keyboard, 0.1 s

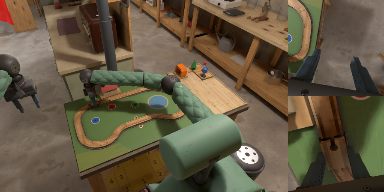R -353 917 939, 0 100 0, 42 0 -91, 39. L -502 601 586, 0 100 0, -91 0 -42, 54. Base. Camera 965, -1 68 73, 100 2 0

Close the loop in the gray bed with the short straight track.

R> d1 x14
